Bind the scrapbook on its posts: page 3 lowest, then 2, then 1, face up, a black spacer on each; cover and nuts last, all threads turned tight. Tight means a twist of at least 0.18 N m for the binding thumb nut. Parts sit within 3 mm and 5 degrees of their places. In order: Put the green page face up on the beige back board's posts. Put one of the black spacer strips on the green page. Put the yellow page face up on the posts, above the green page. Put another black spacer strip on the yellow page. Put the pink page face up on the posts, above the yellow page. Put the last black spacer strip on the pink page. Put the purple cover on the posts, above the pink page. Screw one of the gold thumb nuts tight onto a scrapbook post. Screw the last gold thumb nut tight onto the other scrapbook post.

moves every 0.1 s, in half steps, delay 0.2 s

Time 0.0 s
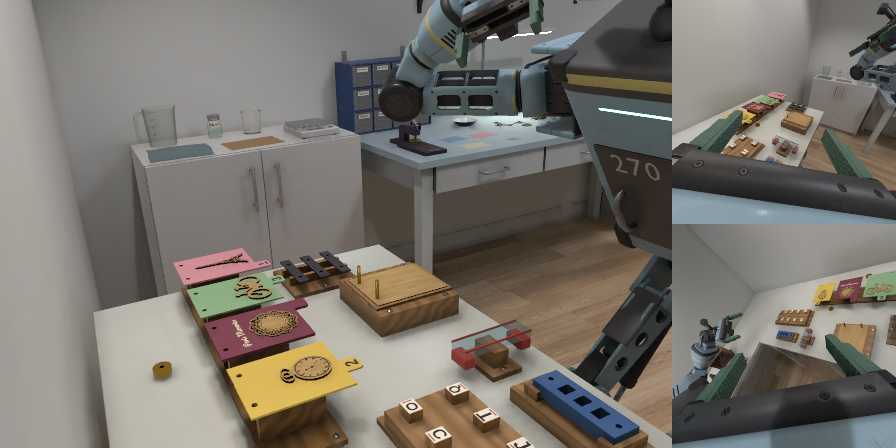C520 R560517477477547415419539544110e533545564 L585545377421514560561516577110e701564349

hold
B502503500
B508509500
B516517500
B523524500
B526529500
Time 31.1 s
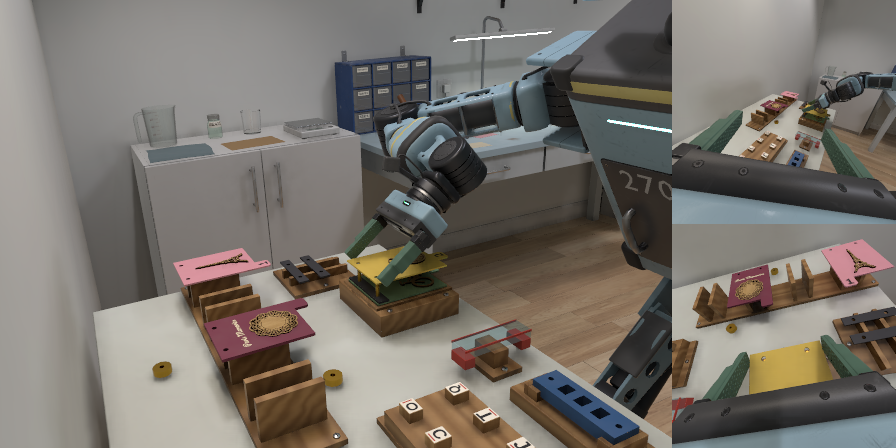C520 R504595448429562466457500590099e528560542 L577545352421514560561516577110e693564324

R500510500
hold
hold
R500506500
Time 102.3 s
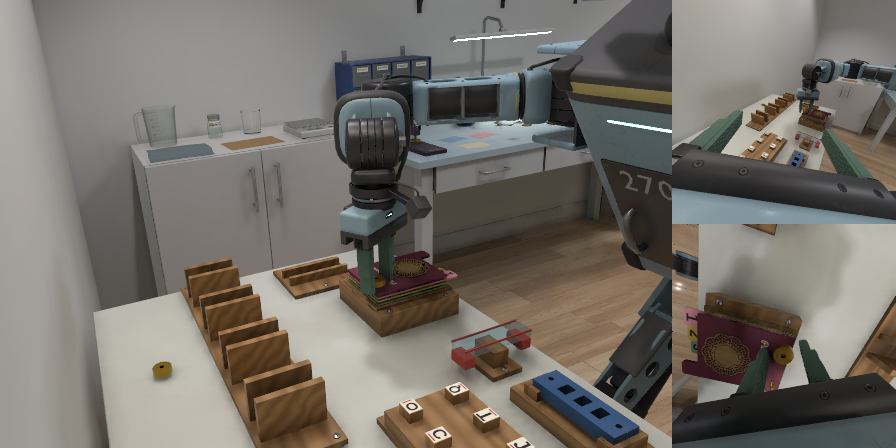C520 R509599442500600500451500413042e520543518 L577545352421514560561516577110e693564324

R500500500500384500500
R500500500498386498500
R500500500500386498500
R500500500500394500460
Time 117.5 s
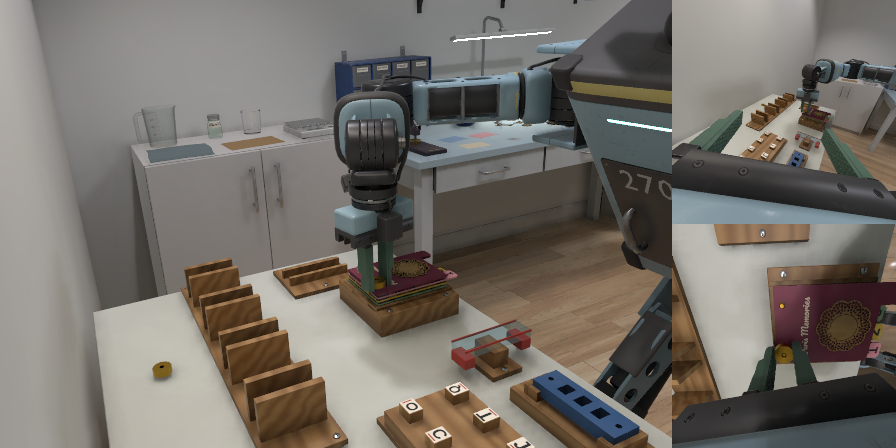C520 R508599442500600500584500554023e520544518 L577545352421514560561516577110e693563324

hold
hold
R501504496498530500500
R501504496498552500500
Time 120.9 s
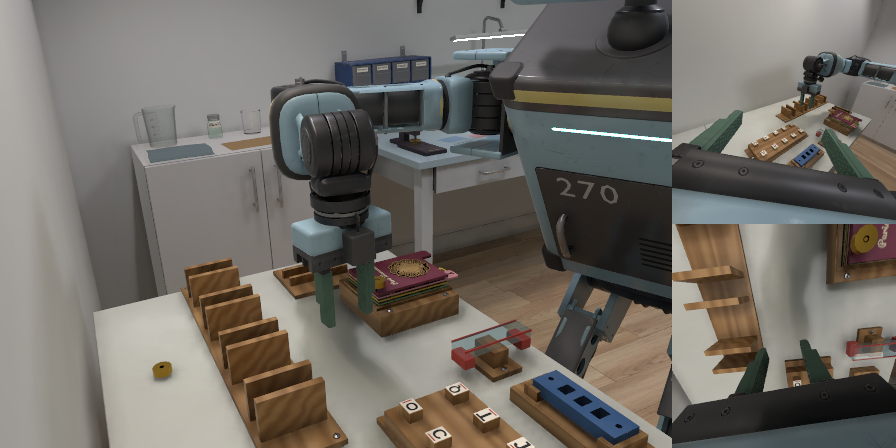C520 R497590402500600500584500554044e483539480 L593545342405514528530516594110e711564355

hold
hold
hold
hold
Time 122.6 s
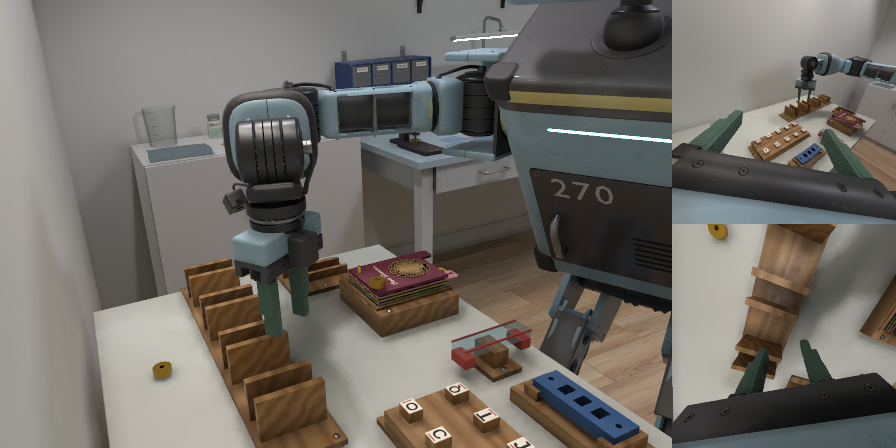C520 R477591404500600500545500589044e477541481 L594545342404514526528516595110e712564360

R443502513498406502500e498496510
R443502513500404500500e499494504
R443502513500404500500e500496500
R443504511500406500500
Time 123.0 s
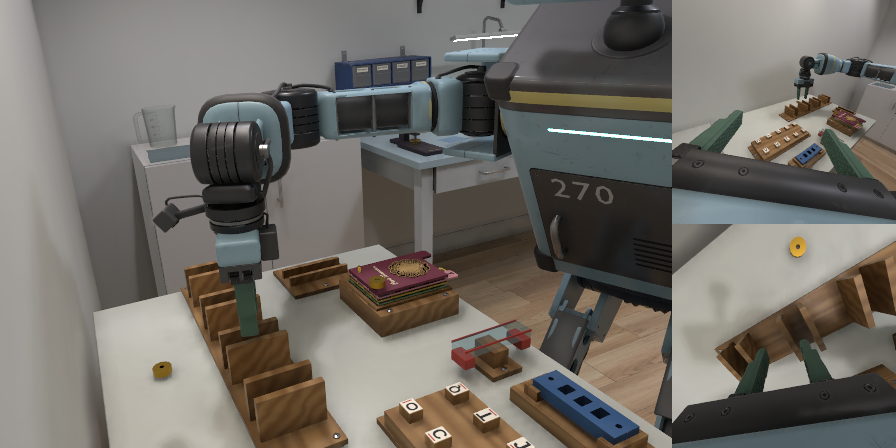C520 R465591406500600500477500597044e477541482 L594545342404514526528516595110e712563360

R441502513500406500500
R445504513500404500500
R445504513498404500500
R443504513498406500500
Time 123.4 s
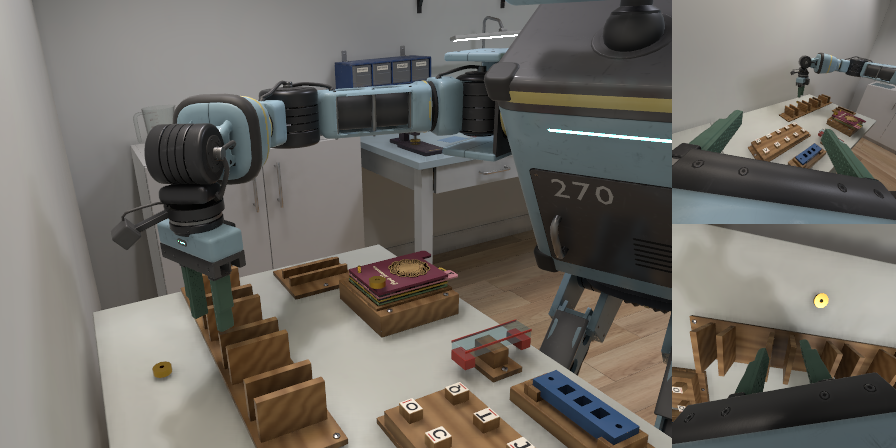C520 R452592409500600500420500560044e477541482 L594545342404514526528516595110e712564360

R445506511500408500500
R448510510500408502500
R458526509500404502500
R468542509500398500500
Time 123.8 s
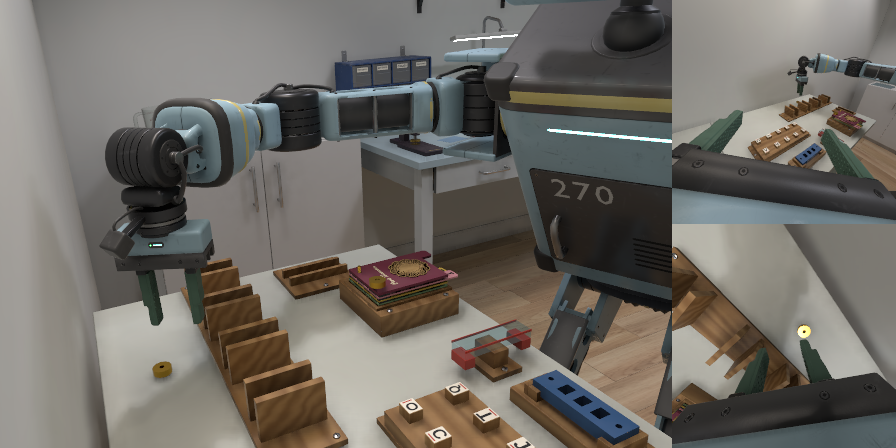C520 R440593412501600500400501495044e478541479 L594545342404514526528516595110e712564360

R481550505500392500500
R492550501498388500500
R500542500500400500500
R500530500500424500500
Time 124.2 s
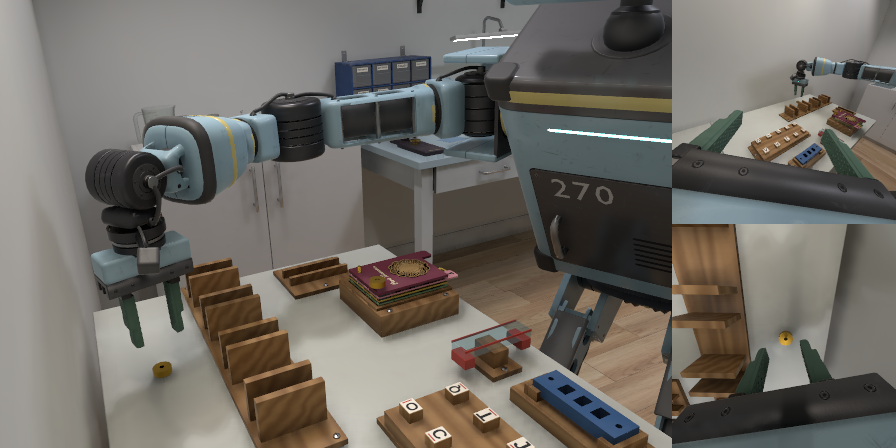C520 R433600413500600500429500429044e479545475 L594545342404514526528516595110e712564360

R500516500500454500500
R500506500500480500500
hold
hold
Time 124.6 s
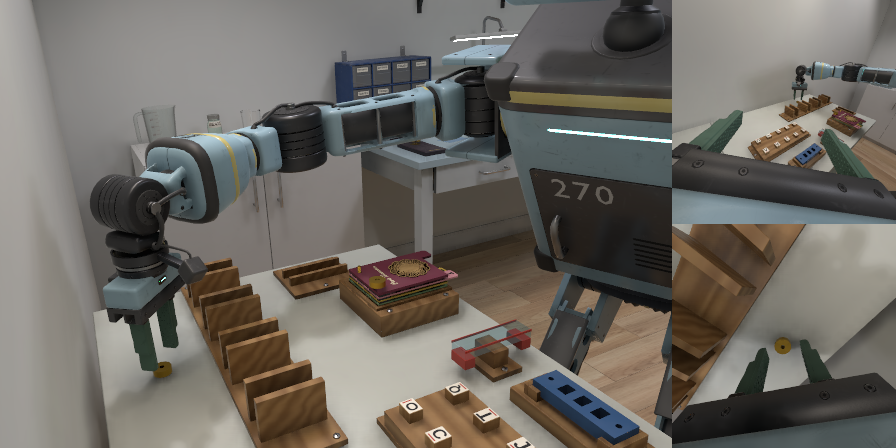C520 R433607413500600500479500402044e479548475 L594545342404514526528516595110e712564360

hold
R495514503
R492528509
R495534507
R497530504
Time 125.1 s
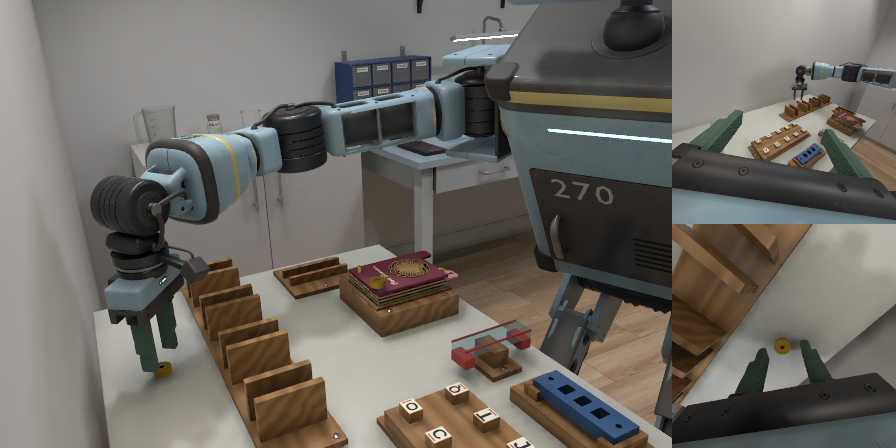C520 R433608413500600500481500402044e479549475 L594545342404514526528516595110e712564360

R500518500
hold
hold
R500500500500500500460
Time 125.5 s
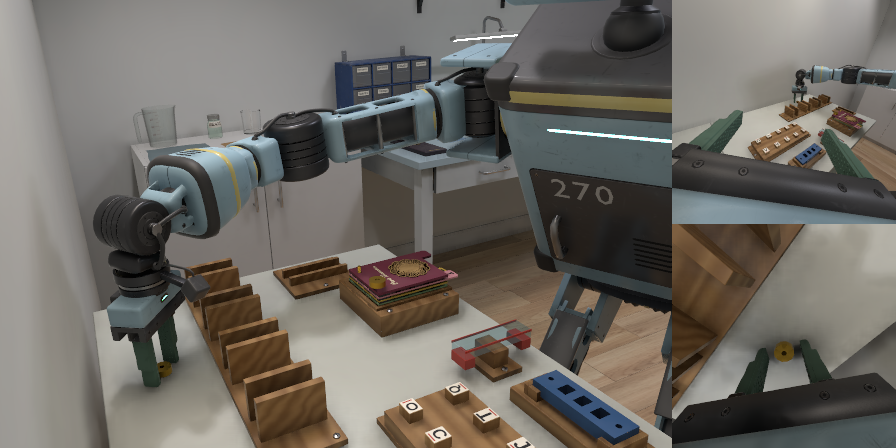C520 R432614414500600500481500402044e480551474 L594545342404514526528516595110e712564360

R500500500500500500460
R500500500500500500460
R500500500500500500473
hold
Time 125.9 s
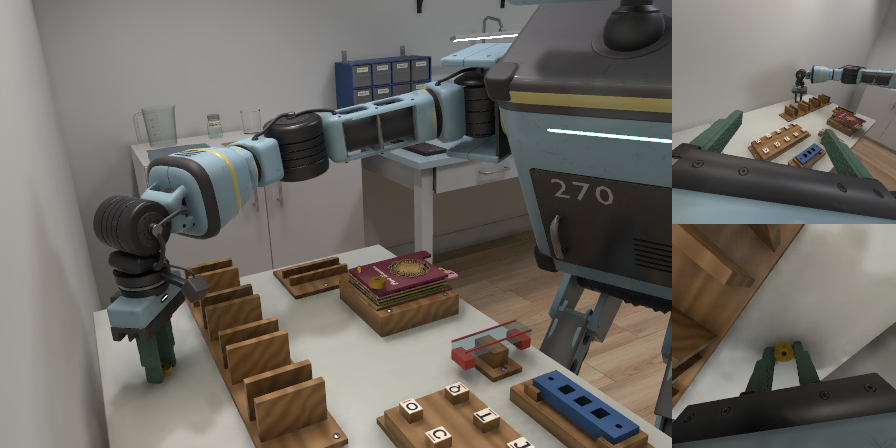C520 R432614414500600500481500402025e480551474 L594545342404514526528516595110e712564360

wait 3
R500482500
R500460500
R500432500
R504414503500498500500
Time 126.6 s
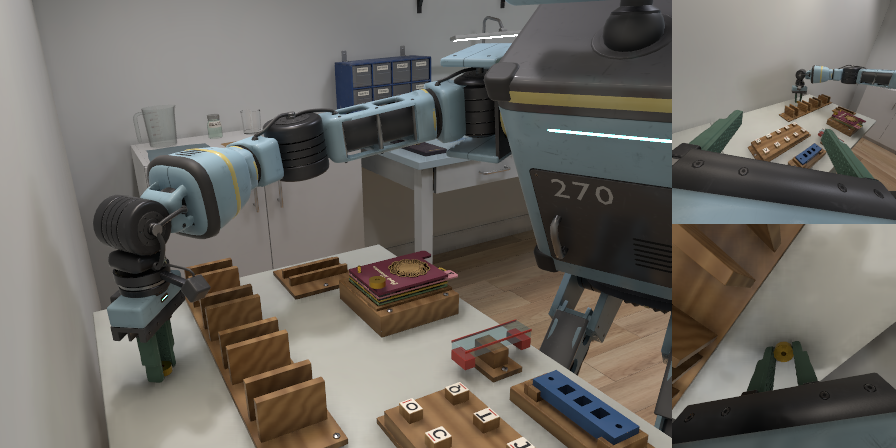C520 R432613414500600500481500402024e479551475 L594545342404514526528516595110e712564360

R521412510500486500500
R543424521500472500500e486460559
R565456535500456498500
R582484544500444498500
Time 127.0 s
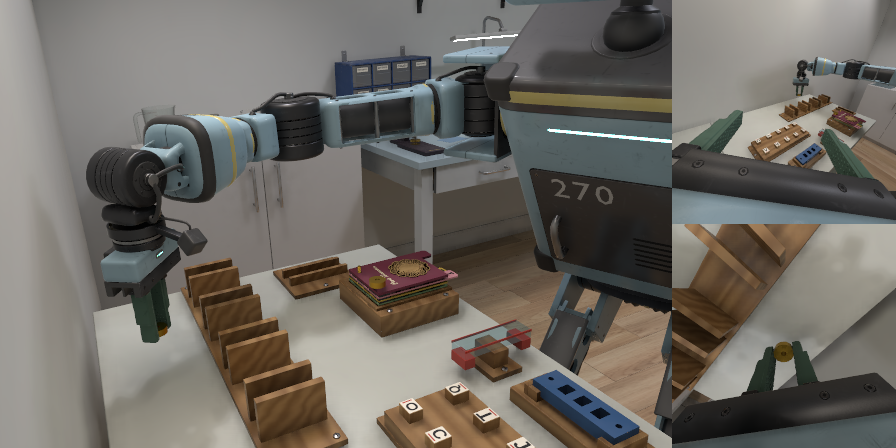C520 R434597415500600500485500401024e478543479 L594545342404514526528516595110e712564360

R591500550500438498500
R597502551500434498500
R599502553500430498500
R597500553500430498500
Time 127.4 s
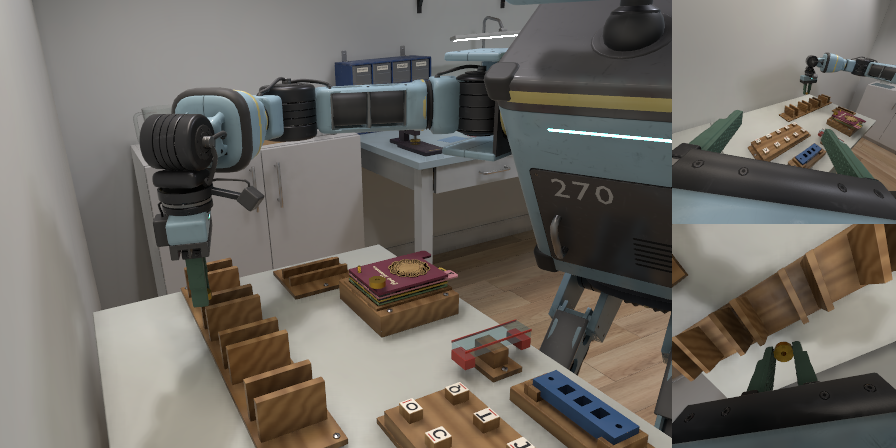C520 R450591424499600500523500403024e475541497 L594545342404514526528516595110e712564360

R597500551500432498500
R599502551501432496500e509498554
R599502551500430498500e512494553
R597500551500430498500
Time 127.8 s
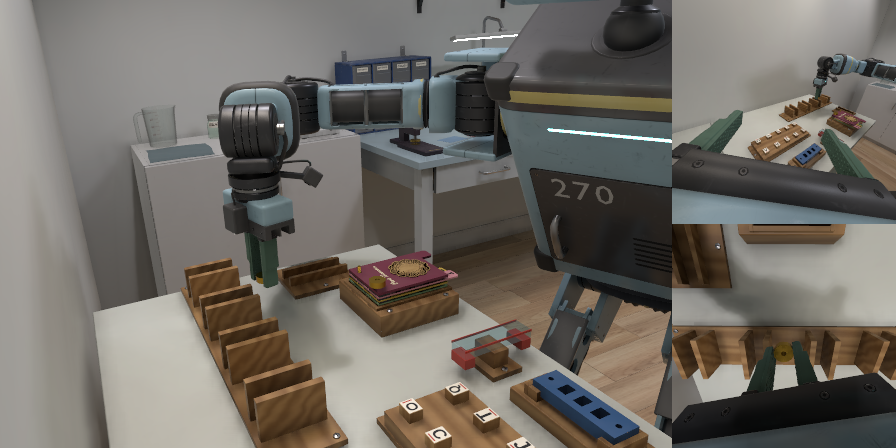C520 R470591435499600500567501426024e477541512 L594545342404514526528516595110e712564360

R593498548500432498500
R589502547502432498500
R573502538502442498500
R552500527500456498500
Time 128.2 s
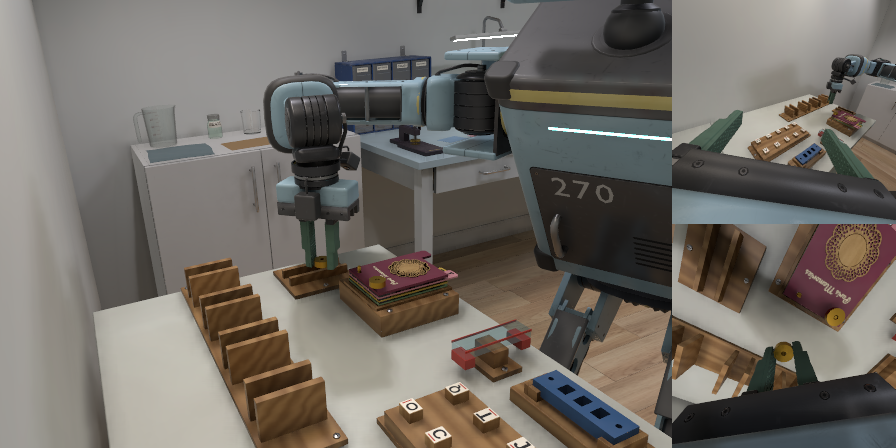C520 R491591446499600499595501468024e479541522 L594545342404514526528516595110e712563360

R528500515500474498500
hold
hold
hold
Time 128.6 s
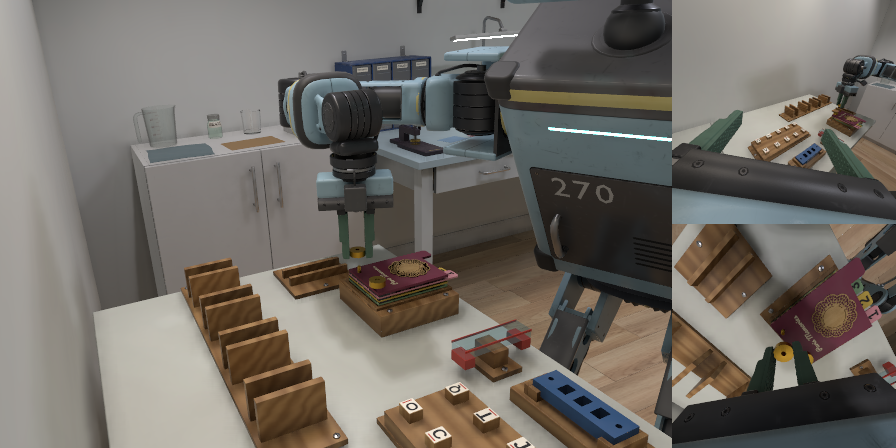C520 R502591452499600500600501500024e480541526 L594545342404514526528516595110e712563360

hold
R501506504
R500512510
R500518514
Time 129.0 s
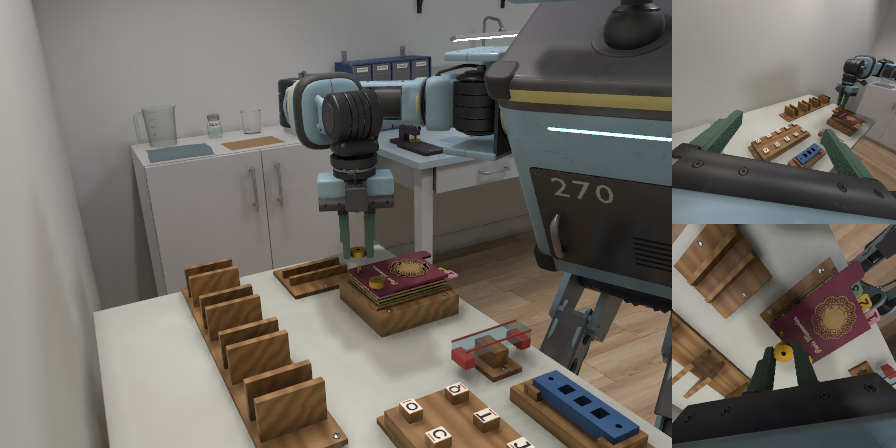C520 R502591453500600500600500501024e480541526 L594545342404514526528516595110e712563360

R500518514
R501514508
R500512502
R500508500
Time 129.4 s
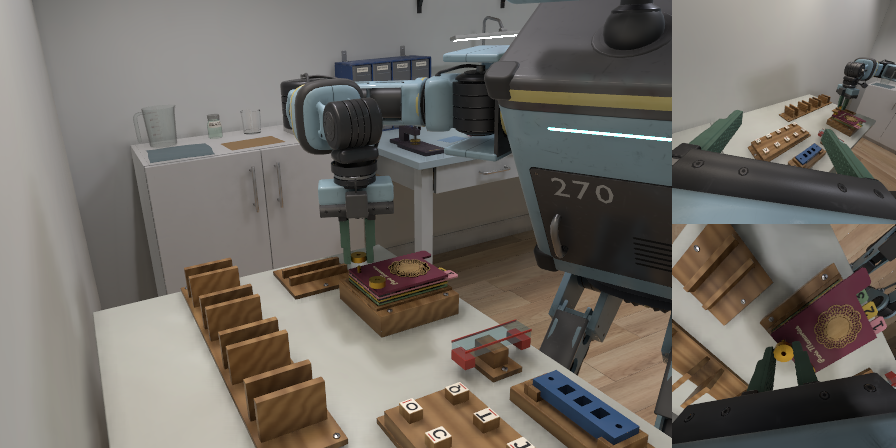C520 R502595455500600500600500501024e481542529 L594545342404514526528516595110e712563360

R500506500
R500506500
R500508500
hold
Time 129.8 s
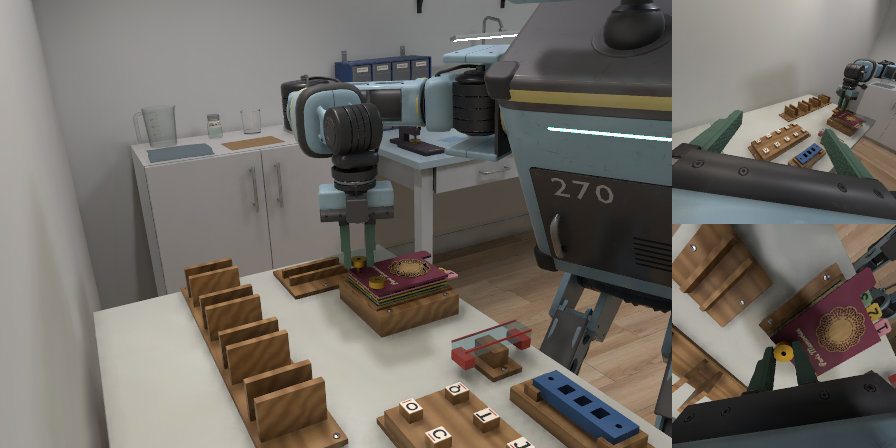C520 R502596455500600500600500501024e481543529 L594545342404514526528516595110e712563360

hold
hold
R500502500
R500506500
R500506500
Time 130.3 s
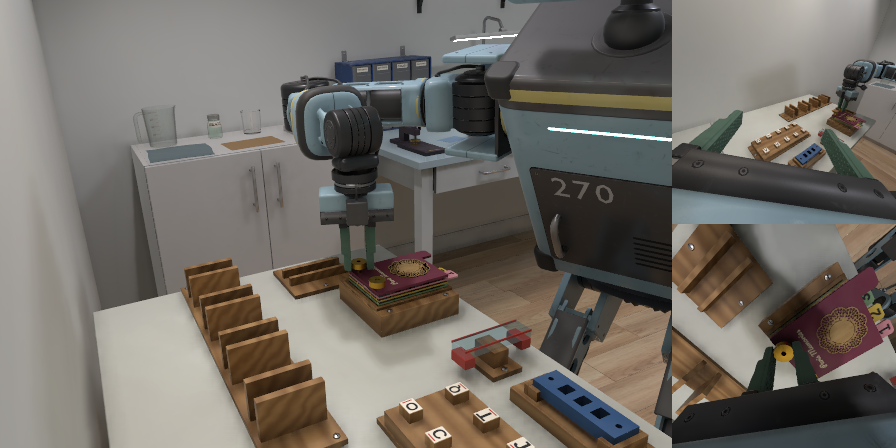C520 R502597455500600500600500501024e481543529 L594545342404514526528516595110e712563360

R500504500500508500500
R500502500500548500500
R500502500500592500500e500498502
R500502500500614500500
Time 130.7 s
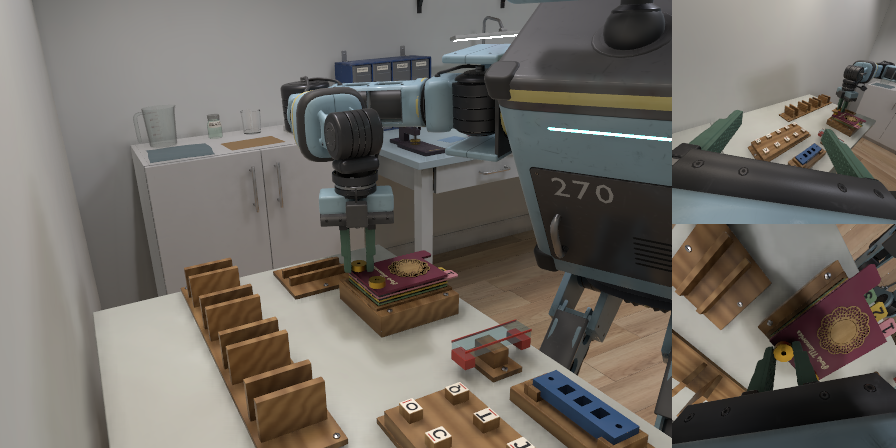C520 R502598455499600500600501495024e481544530 L594545342404514526528516595110e712563360

R502502500500620498500
R502502498500620500500e498498498
R502502498500620500500
R502502498498620500500
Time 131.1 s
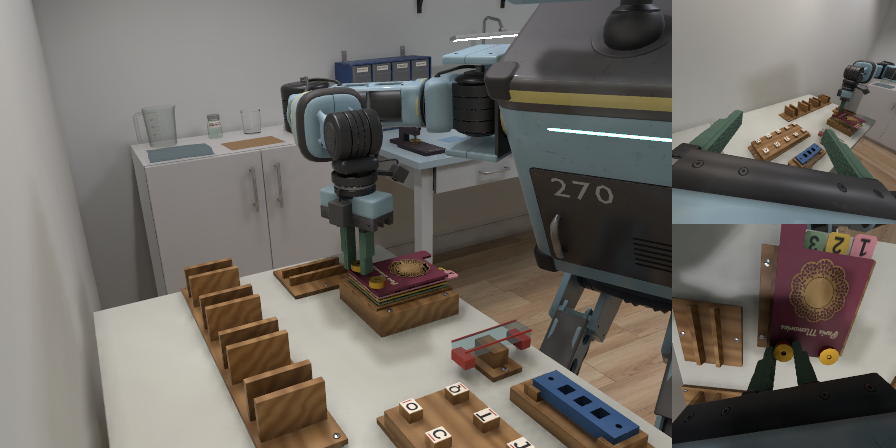C520 R502598456500600500564501423024e481544530 L594545342404514526528516595110e712563360

R502502498498620500500
R503502496500618500500e498496498
R503502496500618500500
R503502496498620500500
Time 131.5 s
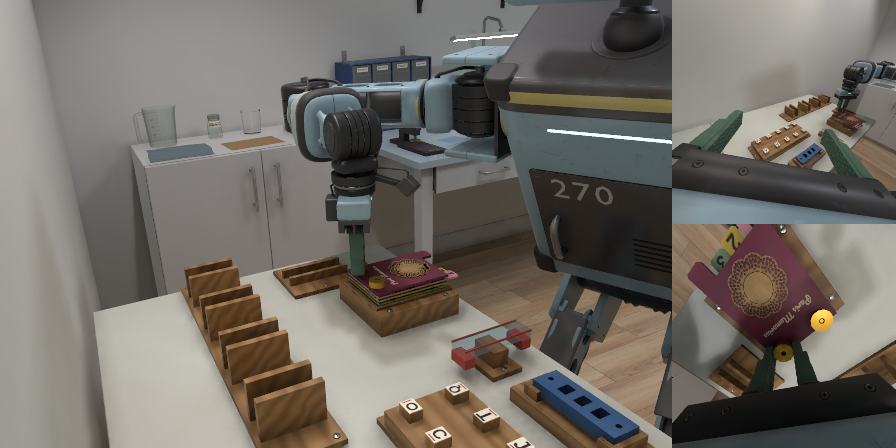C520 R502598456500600501481500402024e482544530 L594545342404514526528516595110e712564360

R503502494498620500500
R503502494498618500500
R501502494498618500500e501494496
R501502494500620500500
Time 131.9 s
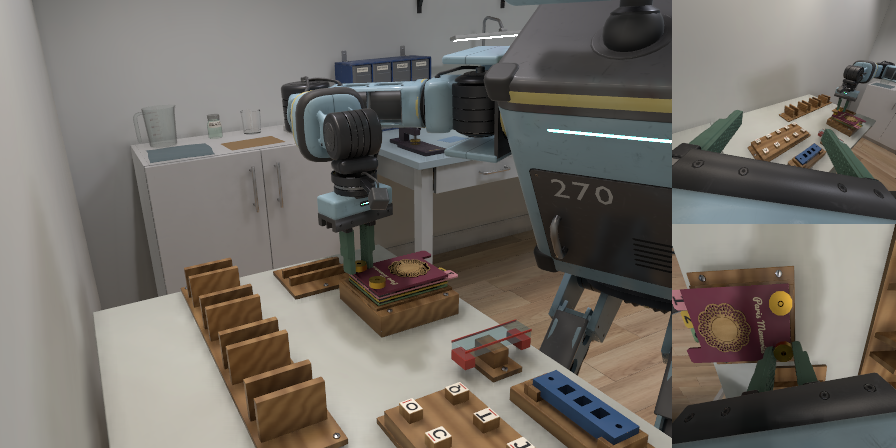C520 R502598456500600501413500451024e482544530 L594545342404514526528516595110e712564360

R501502494500620502500
R501504494500620502500
R501504494498620502500
R499502494500618502500
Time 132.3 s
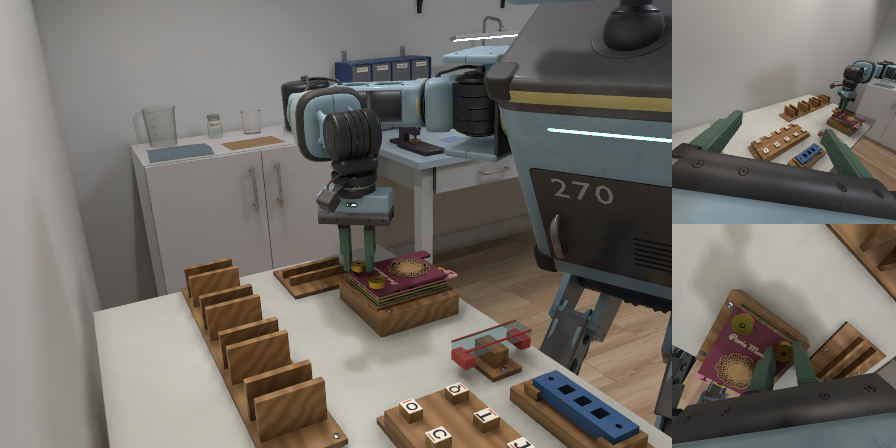C520 R502598456500600501407500536024e482543530 L594545342404514526528516595110e712563360

R499502494500618502500e498498500
R499504496500620500500
R499504496500620500500
R499502496500620502500e498500500
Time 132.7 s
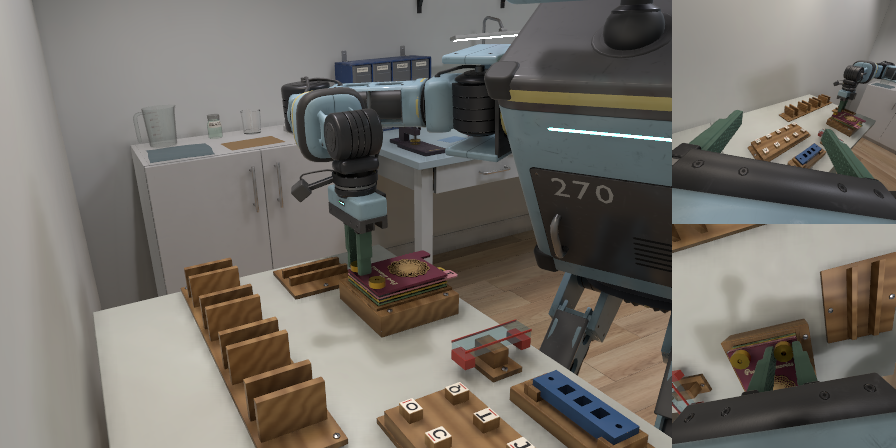C520 R503598456500600500468500595024e482544530 L594545342404514526528516595110e712563360

R498504498500620502500
R498504498500618500500
R498504498500610500500
R500502498500572500500e499494496
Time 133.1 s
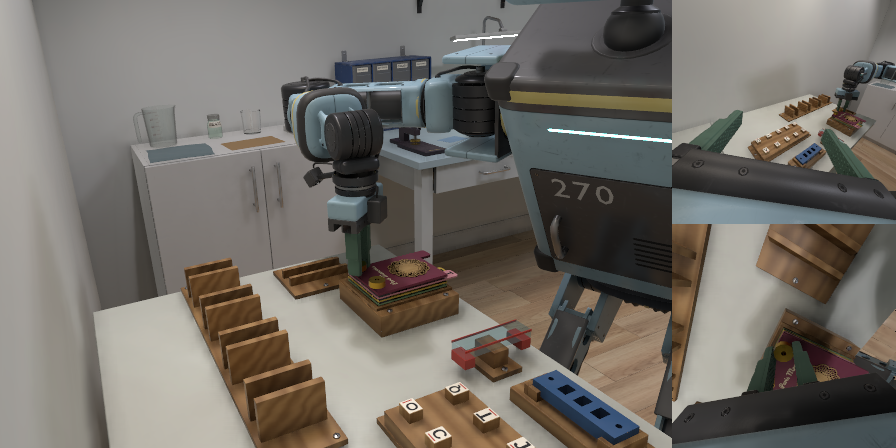C520 R502598456500600500552500585024e482544530 L595545342404514526528516595110e712564360

hold
R500502500
R500502500500500500500
R500504500500492500518
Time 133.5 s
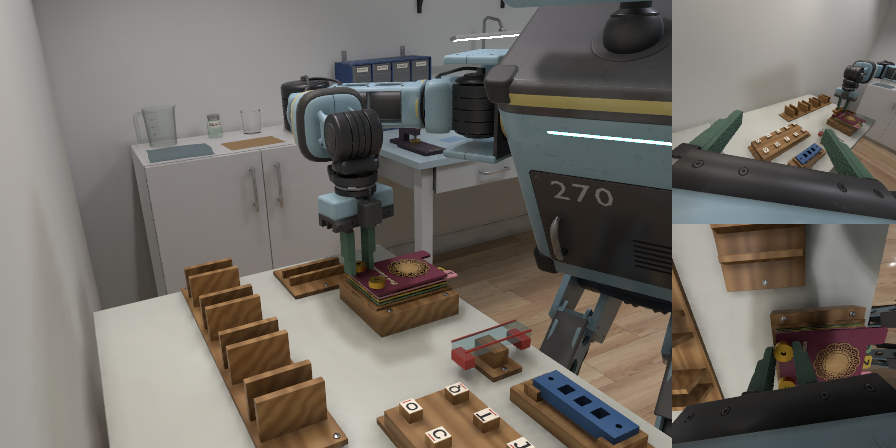C520 R502598455500600500583500556024e481543530 L594545342404514526528516595110e712564359

R500504500500454500500
R500502500500410500500
R500500500500390500500
R500500500500386500500
